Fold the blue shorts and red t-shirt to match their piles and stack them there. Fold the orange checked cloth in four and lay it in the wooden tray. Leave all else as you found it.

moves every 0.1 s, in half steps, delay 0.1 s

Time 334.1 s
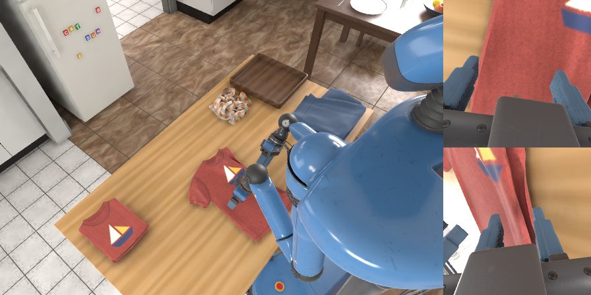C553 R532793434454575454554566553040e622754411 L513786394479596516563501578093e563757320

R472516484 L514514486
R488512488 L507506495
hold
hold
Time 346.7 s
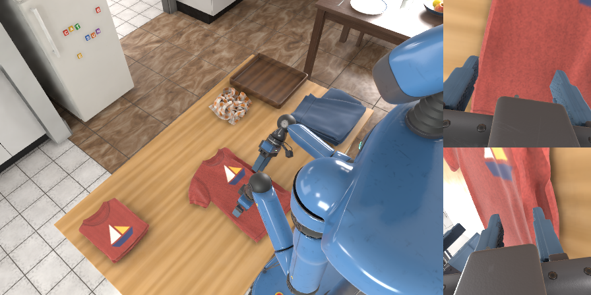C553 R532792432451572451551569551040e620759408 L516790390481597515563500577093e558759312

R531500525500510500500 L520500531500510500500 B500502523
R531500527500510500500 L518498531502510498500 B500502524
R530500529500510500500 L516500533500510498500 B499502524
R531500527500510500500 L518500533500510500500 B499502524
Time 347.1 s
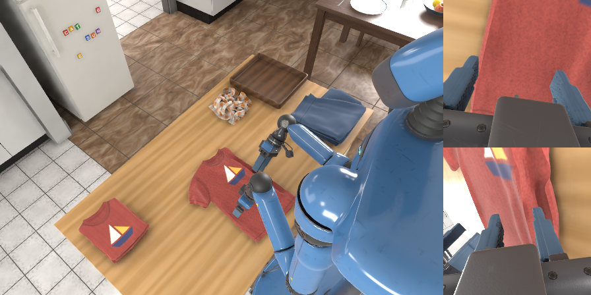C553 R532792432451572451551570551040e619759407 L516789390481597515563500578093e557760311

R533498525500508500500 L518498533500510500500 B500502524
R533498527502508500500 L518498531500510500500 B500502524
R531502527500510500500 L518500533502510500500 B500502524
R531500527500510500500 L518500533500510500500 B500502525
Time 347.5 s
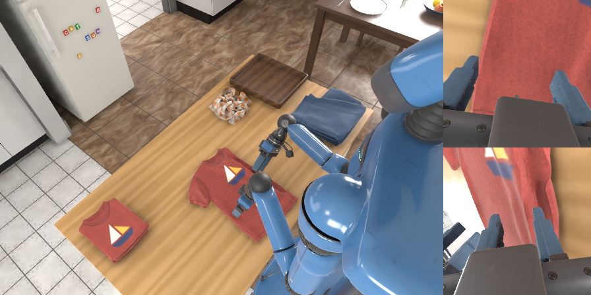C553 R532792432451572451551569551040e617760405 L516789390481597515563500578093e556760312

R531498527500510498500 L518498533500510500500 B500502524
R531500525500510498500 L518500533500510498500 B499502524
R531500527500508500500 L518500531500510498500 B499502524
R531500527500508500500 L518498531502508500500 B500502523
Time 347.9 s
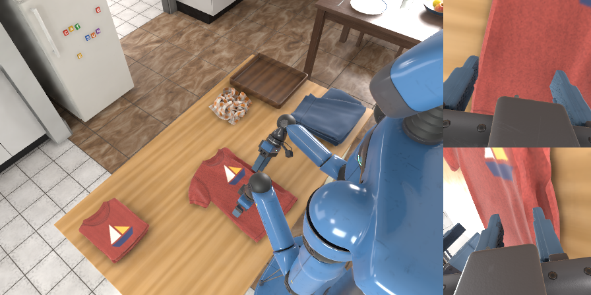C553 R532792432451572451551569551040e615760403 L516790390481597515563500578093e557760312

R531500525500510500500 L516500531502508500500 B500502522
R529500524500510500500 L516500531500510500500 B500502522
R527500524500508500500 L516500529500510500500 B500502522
R527500524500508500500 L516498529500508500500 B499502522
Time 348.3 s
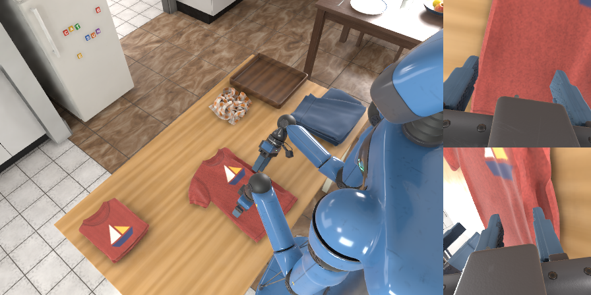C553 R532792432451572451551570550040e613760401 L516790390481597515563500578093e557760311

R527500522500508500500 L514498528500508500500 B499502521
R527500522500508500500 L514500526500508500500 B500502520
R525500522502508498500 L514500526500508500500 B500501519
R523500521502506498500 L513500524500508498500 B500501518
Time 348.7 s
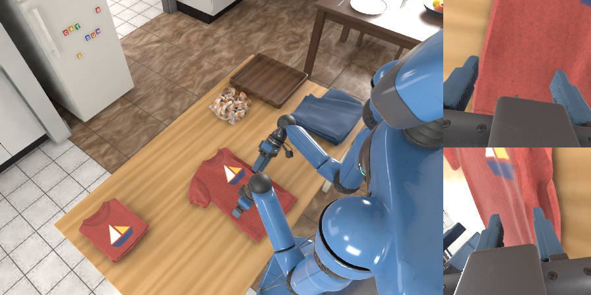C553 R532792432451572451551570551040e610760399 L516789389481597515563500578093e557760311

R521500519500506500500 L513500524500506498500 B500502518
R521500519498508500500 L513498524500506500500 B500502517
R522500517500506500500 L511498520500506500500 B499501516
R520500515500506500500 L512500518500506500500 B499501515
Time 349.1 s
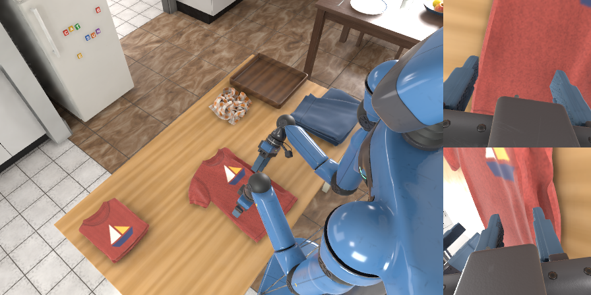C553 R531792432451572451551569551040e608760397 L516789389481597515563500578093e558759312

R518500515500506500500 L511500520502506500500 B500501514
R518500517500506500500 L509498520502506500500 B500501514
R514500514 L508500517500504500500 B500501513
R514500512500504500500 L508500515500504500500 B500501511
